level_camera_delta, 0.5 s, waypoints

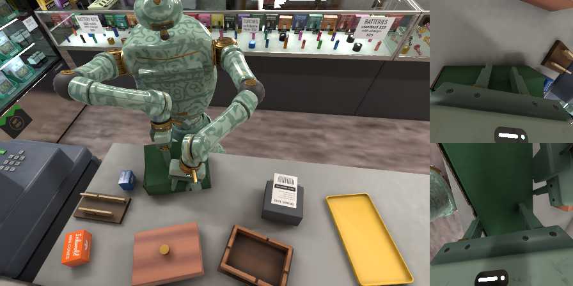R -204 652 476, 2 96 -27, 9 -27 -96, 72. L -165 701 373, -38 92 -12, -92 -38 -4, 39. Base. Camera 1601, -5 78 63, 100 6 0

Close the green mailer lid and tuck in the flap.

R499509506525500502509 L517469485505499503500 B500500500
